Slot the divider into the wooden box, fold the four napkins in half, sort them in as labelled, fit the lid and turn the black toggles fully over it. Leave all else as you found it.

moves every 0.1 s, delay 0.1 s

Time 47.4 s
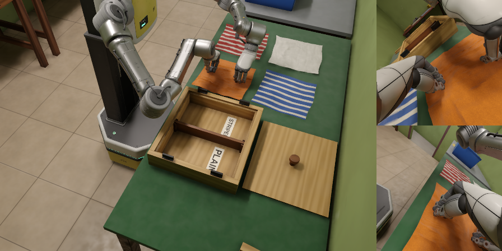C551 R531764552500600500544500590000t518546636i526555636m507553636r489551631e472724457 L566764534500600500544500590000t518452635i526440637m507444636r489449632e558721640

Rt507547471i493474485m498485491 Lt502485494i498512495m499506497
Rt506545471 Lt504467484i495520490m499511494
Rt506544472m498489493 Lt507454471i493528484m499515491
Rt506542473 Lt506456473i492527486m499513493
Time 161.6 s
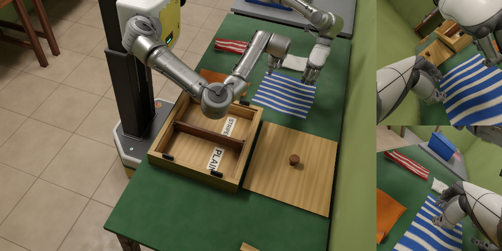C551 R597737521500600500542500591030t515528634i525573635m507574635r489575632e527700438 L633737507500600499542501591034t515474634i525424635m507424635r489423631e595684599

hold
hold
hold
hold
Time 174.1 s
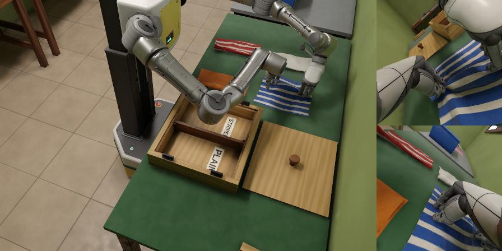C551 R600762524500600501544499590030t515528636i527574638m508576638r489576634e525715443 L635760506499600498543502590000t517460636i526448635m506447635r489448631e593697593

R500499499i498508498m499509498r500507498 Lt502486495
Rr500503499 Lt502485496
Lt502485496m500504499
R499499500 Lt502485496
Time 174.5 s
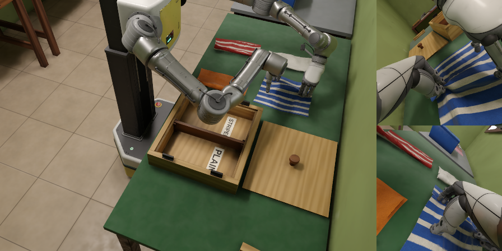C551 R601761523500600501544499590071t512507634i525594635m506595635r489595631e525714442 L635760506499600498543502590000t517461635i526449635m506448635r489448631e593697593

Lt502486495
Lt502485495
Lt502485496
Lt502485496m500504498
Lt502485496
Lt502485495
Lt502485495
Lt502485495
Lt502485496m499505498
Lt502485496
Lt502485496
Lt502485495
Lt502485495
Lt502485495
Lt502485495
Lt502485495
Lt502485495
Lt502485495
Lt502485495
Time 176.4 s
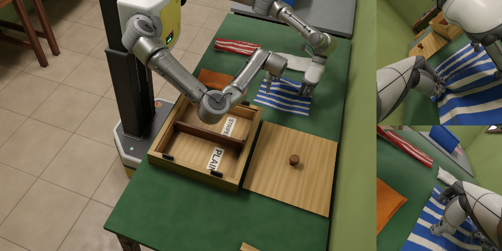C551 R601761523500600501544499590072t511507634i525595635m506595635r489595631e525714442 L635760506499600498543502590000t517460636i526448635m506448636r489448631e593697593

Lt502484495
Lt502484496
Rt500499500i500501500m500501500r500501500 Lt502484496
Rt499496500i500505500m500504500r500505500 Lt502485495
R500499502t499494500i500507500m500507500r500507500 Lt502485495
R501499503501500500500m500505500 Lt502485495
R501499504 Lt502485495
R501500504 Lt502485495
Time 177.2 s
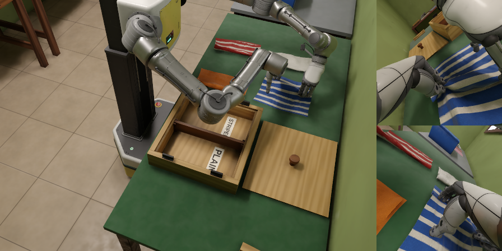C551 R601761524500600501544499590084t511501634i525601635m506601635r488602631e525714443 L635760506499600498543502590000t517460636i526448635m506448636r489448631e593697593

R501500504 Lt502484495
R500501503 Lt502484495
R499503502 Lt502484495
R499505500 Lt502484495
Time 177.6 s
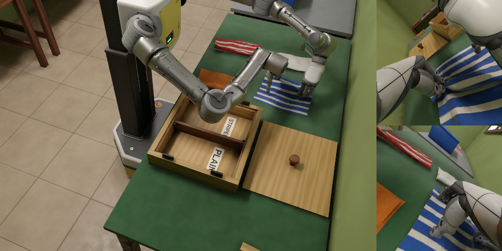C551 R602762525500600502544499590084t510501634i525601635m506601635r488602631e526715444 L635760506499600498543502590000t517460636i526448635m506448636r489448631e593697593

R499505500 Lt502484495
R499504500 Lt502484495
R499503501 Lt502484495
R499502501 Lt502484495
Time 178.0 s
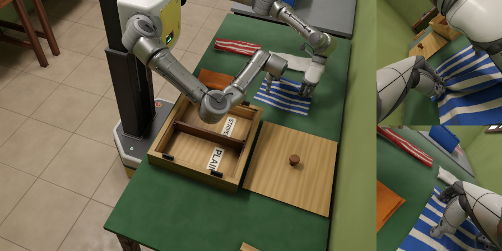C551 R602764525500600502544499590085t510501634i525602635m506602635r488602631e526716444 L635760506499600498543502590000t517460636i526448635m506448636r489448631e593697593

R499501500 Lt502484495
Lt502484495
Lt502484495
Rt500499500 Lt502484495
Lt502484495
Rt500501500i500498500m500498500r500498500 Lt502484495
Rt501504500i500495500m500495500r500495500 Lt502484495
Ri500495500r500495500 Lt502484495
Rt501505500i500495500m500495500r500495500 Lt502484495
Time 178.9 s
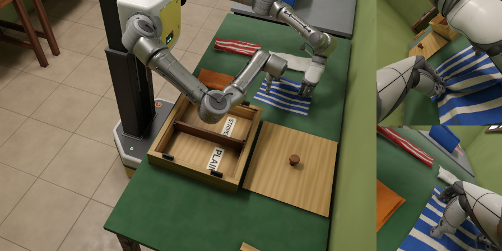C551 R602765525500600501544499590082t511501634i525599635m506600635r488600631e526716445 L635760506499600498543502590000t517460636i526448635m506448636r489448631e593697593

Rt501505500i500495500m500495500r500495500 Lt502484495
Rt501505500i500495500m500495500r500495500 Lt502484495
Rt501506500i500495500m500495500r500495500 Lt502484495
Rt501506500i500495500m500495500r500495500 Lt502484495
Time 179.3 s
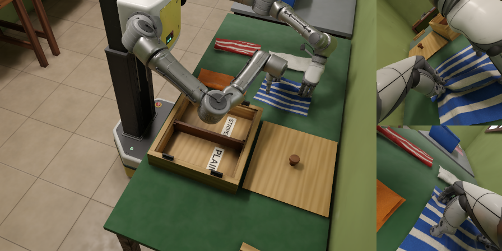C551 R602765525500600501544499590074t511504634i525593635m506595635r489594631e526716445 L635760506499600498543502590000t517460636i526448635m506448636r489448631e593697593

Rt501506500i500495500m500495500r500495500 Lt502484495
Rt501506500i500495500m500495500r500495500 Lt502484495
Rt501506500i500495500m500495500r500495500 Lt502484495
Rt501506500i500495500m500495500r500495500 Lt502484495
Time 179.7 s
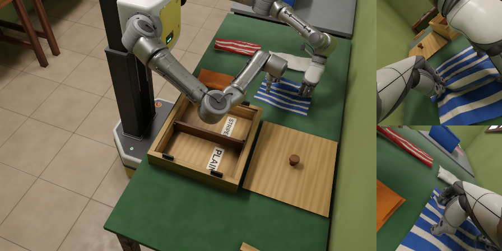C551 R602765525500600501544499590064t512508633i525588635m506589635r489589631e526716445 L635760506499600498543502590000t517460636i526448635m506448636r489448631e593697593

Rt501506500i500495500m500495500r500495500 Lt502484495
Rt501506500i500495500m500495500r500495500 Lt502484495
Rt501506500i500495500m500495500r500495500 Lt502484495
Rt501506501i500495500m500495500r500495500 Lt502484495
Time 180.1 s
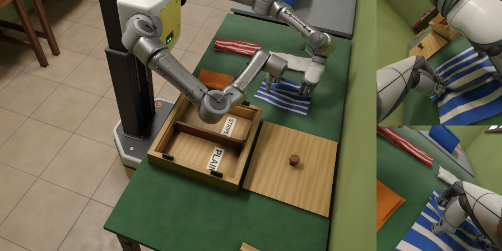C551 R602765525500600501544498590055t512512633i525584635m506583635r489583631e526716445 L635760506499600498543502590000t517460636i526448635m506448636r489448631e593697593

Ri500495500m500495500r500495500 Lt502484495
Rt501506500i500495500m500495500r500495500 Lt502484495
Rt501506500i500495500m500495500r500495500 Lt502484495
Rt501506500i500495500m500495500r500495500 Lt502484495
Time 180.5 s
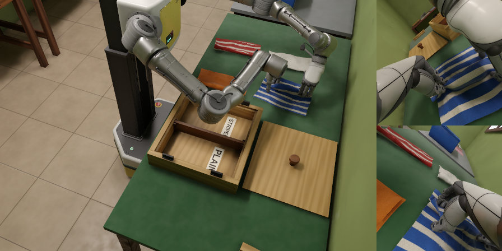C551 R602765525500600501544499590047t513514634i525578636m506577635r489576631e526716445 L635760506499600498543502590000t517460636i526448635m506448636r489448631e593697593

Rt500502500i500494500m500495500r500495500 Lt502484495
Ri500494500m500495500r500495500 Lt502484495
Ri500494500m500495500r500495500 Lt502484495
Ri500493500m500494500r500495500 Lt502484495
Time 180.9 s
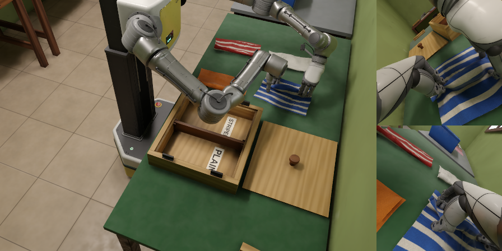C551 R602765525500600501544499590042t513515634i525574636m506572636r489570631e526716445 L635760506499600498543502590000t517460636i526448635m506448636r489448631e593697593

Ri500492499m500494499r500495500 Lt502484495
Ri500497499m500494499r500495500 Lt502484495
Rm500494500r500495500 Lt502484495
Rm500495500r500495500 Lt502484495
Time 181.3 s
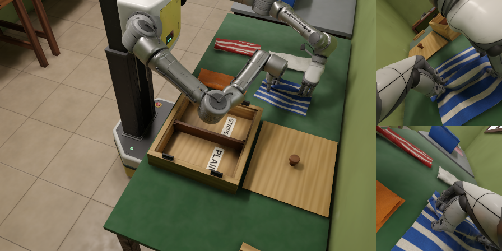C551 R602765526501600502544498590035t513516634i525569636m507566635r489563631e526716445 L635760506499600498543502590000t517460636i526448635m506448636r489448631e593697593

Rm500494500r500495500 Lt502484495
Rm500494499r500495500 Lt502484495
Rt501508500i500498500m500498499r500501500 Lt502484495
Rt501513499i500495499m500498499r500502500 Lt502484495
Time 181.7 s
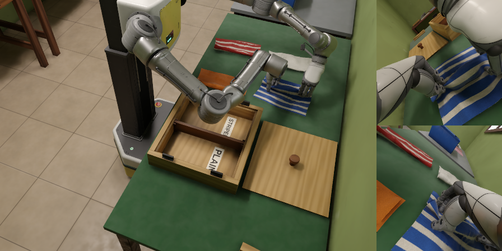C551 R602764526501600502544498590032t513517634i525569635m507561636r489557632e526716445 L635760506499600498543502590000t517460636i526448635m506448636r489448631e593697593

Rt502516498i499493498m500498499r500501500 Lt502484495
Rt502516498i499494499m500496499r500499500 Lt502484495
R499501502t501512498i500495499r500498500 Lt502484495
Rt500509498m500497499r500497500 Lt502484495
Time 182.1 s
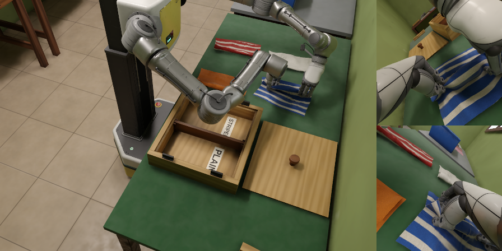C551 R602765525500600501544499590016t515527634i524562634m507558635r489558632e526716444 L635760506499600499543502590000t517460636i526448635m506448636r489448631e593697593

Rt500507499i500497500m500497500r500497500 Lt502484495
Rt500505499i500497500m500497500r500497500 Lt502484495
Rt500504500i500497500m500497500r500497500 Lt502484495
Rt500504500i500497500m500496500r500497500 Lt502484495
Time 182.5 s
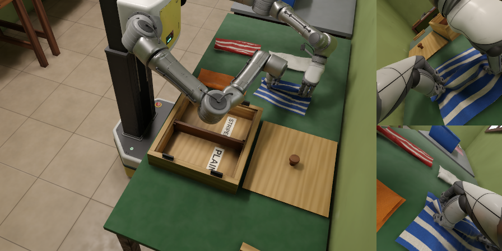C551 R602765525500600501544499590004t516536632i524558634m507554634r489555632e526716445 L635760506499600498543502590000t517460636i526448635m506448636r489448631e593697593

Rt500504500i499497500 Lt502484495
Rt500505499i499496499m499496499 Lt502484495
Rt500506499i500496499m499495499 Lt502484495
Rt500506499 Lt502484495
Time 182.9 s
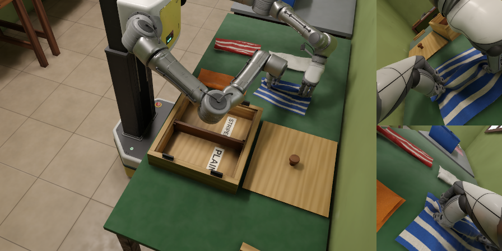C551 R602765526500600502544498590000t516537633i524555634m506552635r489552632e526716445 L635760506499600498543502590000t517460636i526448635m506448636r489448631e593697593

Rt500506498i500497499 Lt502484495
Rt500507498i499496499 Lt502484495
Rt500507498 Lt502484495
R499501499500500500500t500507498 Lt502484495
Rt500507498 Lt502484495
Rt500507498 Lt502484495
R499501499500500500500t500507498 Lt502484495
Rt500507498 Lt502484495
Rt500507498 Lt502484495
Rt500507498 Lt502484495
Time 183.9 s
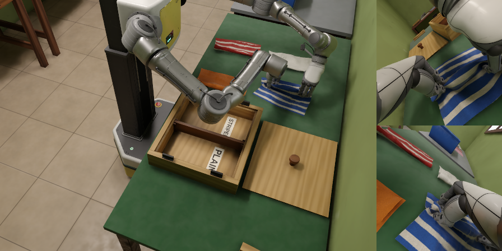C551 R602765526501600502543498590000t517538633i524554634m506551635r489552632e526717445 L635760506499600498543502590000t517460636i526448635m506448636r489448631e593697593

Rt500507498 Lt502484495
Rt500507498 Lt502484495
Rt500507498 Lt502484495
Rt500507498 Lt502484495
Rt500507498 Lt502484495
Rt500507498 Lt502484495
Rt500507498 Lt502484495
Rt500507498 Lt502484495
Rt500507498 Lt502484495
Rt500507498 Lt502484495
Rt500507498 Lt502484495
Rt500507498 Lt502484495
R499500499t500507498 L499498501t502484495
R499499499t500507498 L499497502t502484495
R499496500499499500500t500507498 L499494502t502484495
R499492501t500507498 L499491503501499499500t502484495
R499489502499499500500t500507498 L500489505t502484495
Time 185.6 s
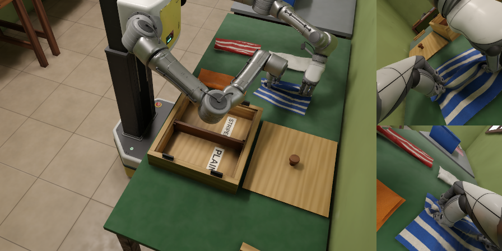C551 R602764525501600501543499590000t517538633i524553634m506551636r489552632e526716445 L635758507499600499543501590000t517460636i526448635m506448636r489448631e593697594

R500488503499499501500t500507498 L501488507501499500500t502484495
R501488504500499501500t500507498 L502487508501499500500t502484495
R501488505500499500500t500507498 L502488509500499500500t502484495
R501488506500499500500t500507498 L502488510500499500500t502484495
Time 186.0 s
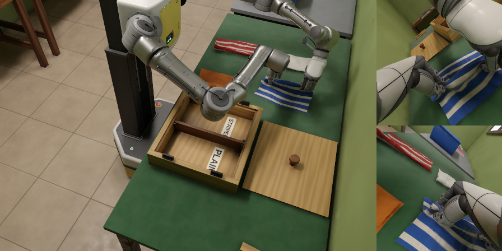C551 R603759527500600501541500591000t517538633i524553634m506551636r489552632e528713445 L636753509500600500542500591000t517460636i526448635m506448636r489448631e594694597

R501489508500499500500t500507498 L502488511500499500500t502484495e502491505
R502490508500499500500t500507498 L502488510500499500500t502484495e502491503
R502490508500499500500t500507498 L503488510t502484495
R502489508t500507498 L502489510500499500500t502484495
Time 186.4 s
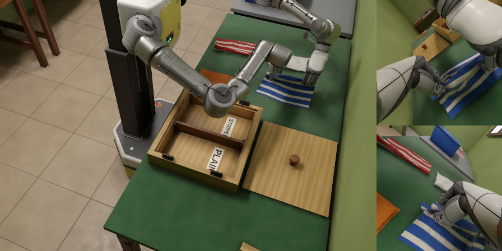C551 R604755530500600500540500592000t517538633i524553634m506551636r489552632e531711447 L638749514500600500540500592000t517460636i526448635m506448636r489448631e595690601

R502489508500499499500t500507498 L503489510t502484495
R501488508t500507498 L503488510500499500500t502484495
R501488507500499500500t500507498 L502487509t502484495
R501487507t500507498 L502487508t502484495
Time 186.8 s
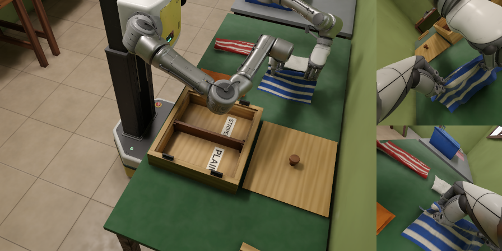C551 R605750533500600500539500592000t517538633i524553634m506551636r489552632e533708449 L640744518500600500539500592000t517460636i526448635m506448636r489448631e595688605

R501487507t500507498 L501487508t502484495
R501487506500499500500t500507498 L501487508500499500500t502484495
R501487506t500507498 L502486507t502484495
R501486506t500507498 L502486507t502484495
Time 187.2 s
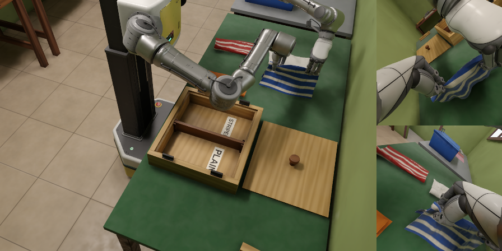C551 R606745536500600500538500593000t517538633i524553634m506551636r489552632e535705451 L641739522500600500538500592000t517460636i526448635m506448636r489448631e595686608

R501486506t500507498 L501486506t502484495
R501489505t500507498 L501488505t502484495
R500491504t500507498e504494504 L501490505501499500500t502484495
R500493502t500507498e503493502 L500493503t502484495
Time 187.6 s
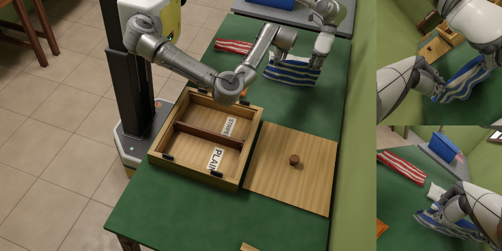C551 R607740539500600500538500593000t517538633i524553634m506551636r489552632e537702453 L642734524500600500538500593000t517460636i526448635m506448636r489448631e595683610

R499495501t500507498 L499496502500500500500t502484495
Rt500507498 Lt502484495
Rt500507498 Lt502484495
R499499500t500507498 Lt502484495
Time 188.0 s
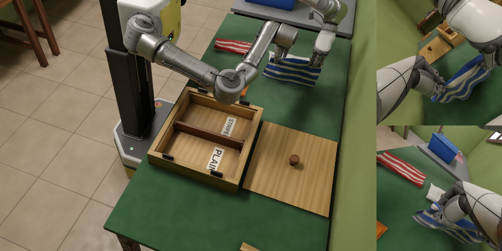C551 R607739539500600500537500593000t517538633i524553634m506551636r489552632e538700454 L643732525500600500538500593000t517460636i526448635m506448636r489448631e596682610

Rt500507498 Lt502484495
Rt500507498 Lt502484495
Rt500507498 Lt502484495
Rt500507498 Lt502484495
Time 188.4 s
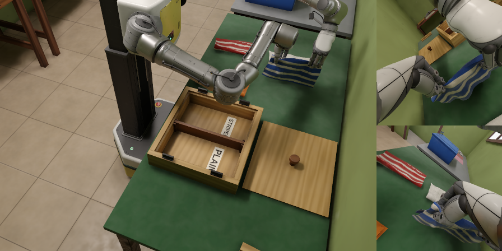C551 R607739539500600500538500593000t517538633i524553634m506551636r489552632e538700454 L643733525500600500538500593000t517460636i526448635m506448636r489448631e596682610

R498499499t500507498 Lt502484495
Rt500507498 Lt502484495
Rt500507498 Lt502484495
Rt500507498 Lt502484495
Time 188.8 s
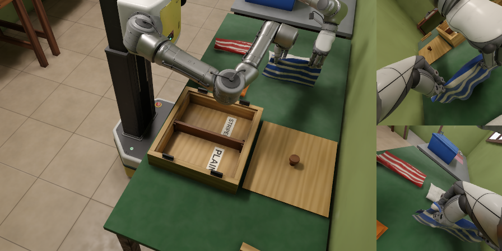C551 R607739539500600500538500593000t517538633i524553634m506551636r489552632e538700454 L643733525500600500538500593000t517460636i526448635m506448636r489448631e596682610

Rt500507498 Lt502484495
Rt500507498 Lt502484495
Rt500507498 Lt502484495
Rt500507498 Lt502484495
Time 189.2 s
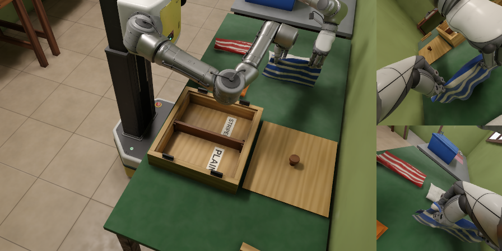C551 R607739539500600500538500593000t517538633i524553634m506551636r489552632e538700454 L643733525500600500538500593000t517460636i526448635m506448636r489448631e596682610

Rt500507498 Lt502484495
Rt500507498 Lt502484495
Rt500507498 Lt502484495
Rt500507498 L498498499t502484495
R498500498500499500500t500507498 L498499498t502484495
R497501497t500507498 L497500496t502484495
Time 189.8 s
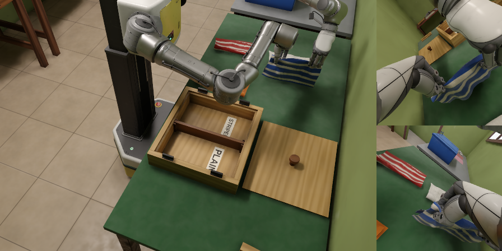C551 R607739539500600500538500593000t517538633i524553634m506551636r489552632e538700454 L643732525500600500538500593000t517460636i526448635m506448636r489448631e596682610

R496501494t500507498 L496501494t502484495
R495502492t500507498 L495503491t502484495
R495503490t500507498 L494504488t502484495
R495504489t500507498 L493505487t502484495
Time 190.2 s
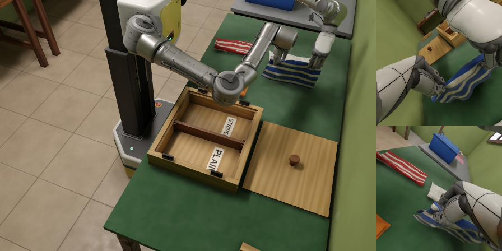C551 R606740537500600500537500593000t517538633i524553634m506551636r489552632e537701452 L642733522500600500538500593000t517460636i526448635m506448636r489448631e595683609

R494505488t500507498 L493506487t502484495e499503487
R493506488t500507498 L493507487t502484495e498502489
R494506489t500507498 L493507487t502484495
R495506489t500507498 L493508488t502484495
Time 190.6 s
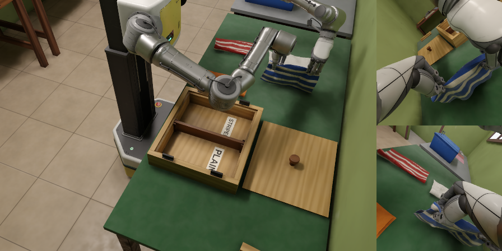C551 R604742532500600500537500593000t517538633i524553634m506551636r489552632e534702448 L639737517500600500537500593000t517460636i526448635m506448636r489448631e595684605

R495507490t500507498 L494509488t502484495
R494509490t500507498 L494510489t502484495
R495509490t500507498 L494511489t502484495
R495508491t500507498 L495511490500499499500t502484495
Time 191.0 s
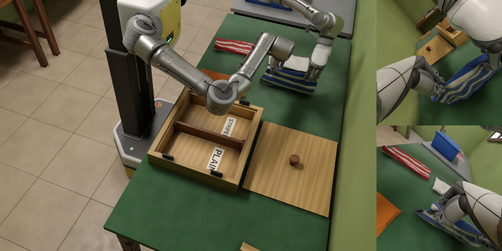C551 R602746527500600500537500593000t517538633i524553634m506551636r489552632e531705444 L637741511500600500538500593000t517460636i526448635m506448636r489448631e595686601

R495508491t500507498 L495511489t502484495
R495509491t500507498 L494510489t502484495
R495509490t500507498 L494510490t502484495
R495508491t500507498 L494510489t502484495
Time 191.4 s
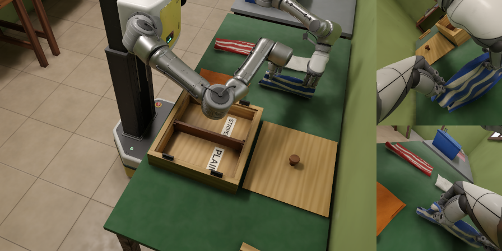C551 R600750523500600500537500593000t517538633i524553634m506551636r489552632e528707442 L636746506500600500537500593000t517460636i526448635m506448636r489448631e594689597

R495508491t500507498 L494511489t502484495
R495508490t500507498 L494511490t502484495
R495509490t500507498 L494510490t502484495
R495509491t500507498 L494510490t502484495
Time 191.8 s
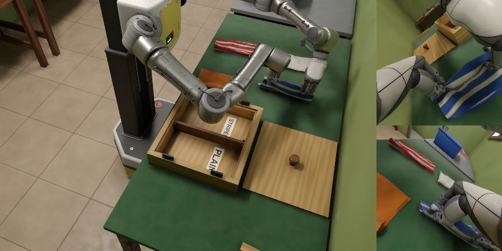C551 R598754519500600500537500593000t517538633i524553634m506551636r489552632e524709439 L634751501500600500537500593000t517460636i526448635m506448636r489448631e593692593

R495508491t500507498 L494510489t502484495
R495507491t500507498 L495510489t502484495e495504483
R495507490t500507498 L494509488t502484495e495503482
R495507490t500507498 L494508489t502484495
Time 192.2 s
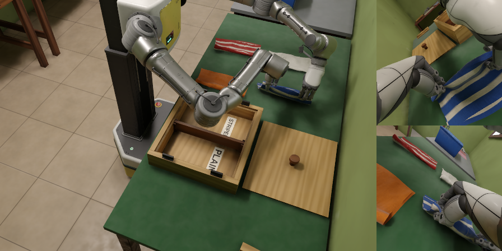C551 R597758515500600500537500593000t517538633i524553634m506551636r489552632e521711436 L632756496500600500537500593000t517460636i526448635m506448636r489448631e592694588

R494506490t500507498 L493508488t502484495
R494506490t500507498 L494507488t502484495
R494506489t500507498 L493507488t502484495
R495505490t500507498 L494506489t502484495
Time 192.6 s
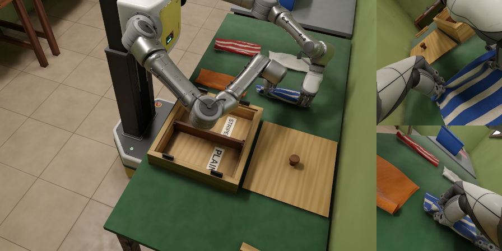C551 R595761510500600500537500593000t517538633i524553634m506551636r489552632e517713434 L629760491500600500537500593000t517460636i526448635m506448636r489448631e590696582

R496504492t500507498 L494505491t502484495
R496503494t500507498 L495503493t502484495
R497501496t500507498 L496501496t502484495
R498500498t500507498 L498500499t502484495
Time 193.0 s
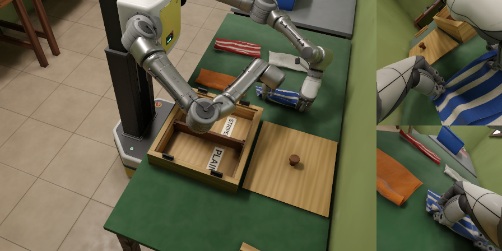C551 R593763506500600500537500593000t517538633i524553634m506551636r489552632e515713431 L628763486500600500537499593000t517460636i526448635m506448636r489448631e588698578

R499500500t500507498 Lt502484495
Rt500507498 Lt502484495
Rt500507498 L498499501t502484495
Rt500507498 Lt502484495
Rt500507498 Lt502484495
Rt500507498 Lt502484495
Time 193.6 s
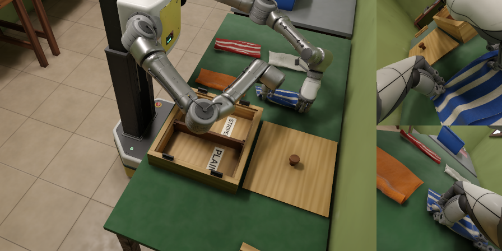C551 R593763505500600500537500593000t517538633i524553634m506551636r489552632e514714431 L627763485501600500537499593000t517460636i526448635m506448636r489448631e588698577

Rt500507498 Lt502484495
R500500501t500507498 Lt502484495
Rt500507498 Lt502484495
Rt500507498 Lt502484495
R499499501t500507498 Lt502484495
Rt500507498 Lt502484495
R499500501t500507498 L499500502499500501500t502484495
R499501501t500507498 L499501502t502484495
R499502501t500507498 L499502501498500501500t502484495
R499502501500501499500t500507498 L498502501t502484495
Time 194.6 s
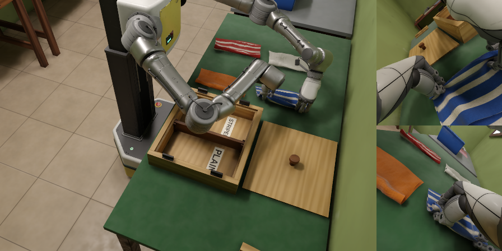C551 R593764505500600500537500593000t517538633i524553634m506551635r489552632e514714431 L627764486500600500537500593000t517460636i526448635m506448636r489448631e588699577

Rt500507498 L498502502499501500500t502484495
Rt500507498 Lt502484495
Rt500507498 Lt502485495
Rt500507498 Lt502485495
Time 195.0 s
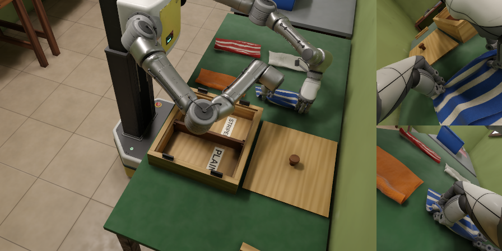C551 R593764505501600500538499593000t516538633i524553634m506550635r489552632e514714431 L627764485499600498538502593000t517460635i526448635m506448636r489448631e587699577

Rt500507498 Lt502485495
Rt500503499i500502501m500503500r500505500 Lt501491497i499500500m500498499r500494501
Rt498493500i501515502m501515501r500516501 Lt498507499i502484502m501482501r499480502
Rt497485501i501526502m500526501r500529502 Lt497520499i500472502m500468502r500470500
Rt497484501i500520500m500520500r500520500 Lt496524500i500472500m500477500r500477500
Ri500515499m500516499r500509498 Lt497521499i498480498m499486498r500490498
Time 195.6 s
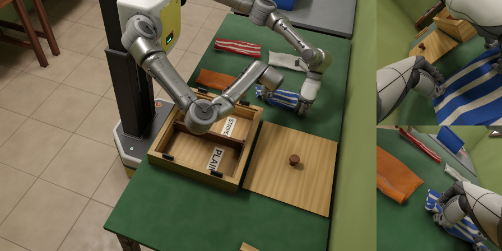C551 R593764505501600500537499593019t515531634i525567636m507565636r489569633e514714431 L627765486499600498538502593017t516466634i527434637m507431637r488429633e587700577

Rr500504498 Lt499508499i499492498m500490497r500495499
Ri500503500 Lt499504499m500495499
Lt500499500m500499500r500497500
hold
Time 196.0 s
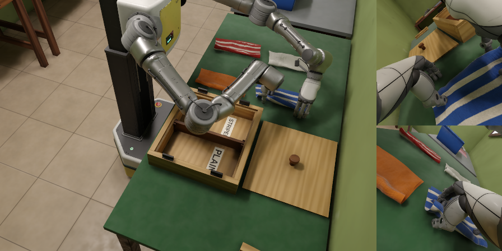C551 R593764505501600500537499593044t514521634i525581635m507581635r489580631e514714431 L627765485499600498538502593054t513484634i525415635m506414635r489416631e587700577

L499498501
hold
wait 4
L498499502
hold
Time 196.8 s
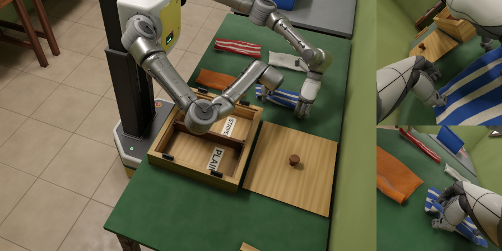C551 R593764505501600500537499593044t514521634i525581635m507581635r489581631e514714431 L627765485499600498538502593052t513483634i525415635m506415635r489415631e587699576

hold
L499498502
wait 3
R499500500t500499500r500501500
R499500499t499496500i500504500m500504500r500504500
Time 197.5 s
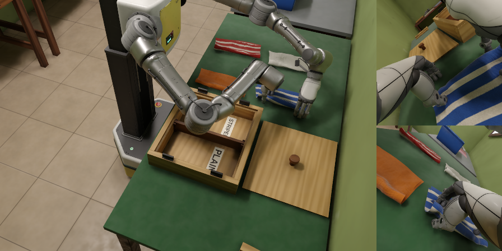C551 R593764505501600500537499593044t514521634i525581635m507581635r489581631e514714431 L627765486499600498538502593052t513483634i525415635m506415635r489415631e587700577

R498499498t499494500i500506500m500506500r500506500
R497499496499500500500 L498499501501499500500
R497499495
R497499495 L498498501501500499500
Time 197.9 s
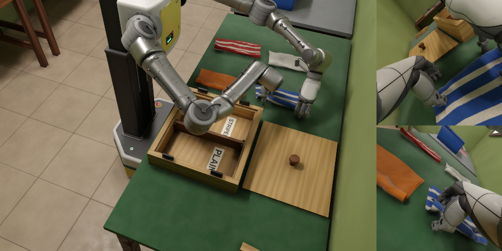C551 R592764504501600500537500593055t513515634i525586635m507587635r489587631e513714430 L627765486499600499537501593052t513483634i525415635m506415635r489415631e587699577

R498499497500499501500
hold
R499498501 L499497503
R499496501 L499495504
